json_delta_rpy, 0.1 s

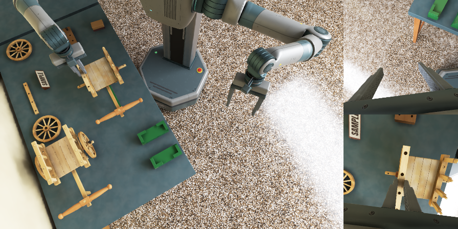R 564 -215 181, 0 0 -100, -81 59 0, 17. L 430 519 220, 28 11 -95, 1 -99 -11, 100. Base. Camera 853 395 1136, -28 -14 -95, -43 90 0

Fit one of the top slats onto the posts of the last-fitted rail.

{"right": {"position": {"x": 0.3, "y": -0.3, "z": -3.3}, "grip": 0.00}}
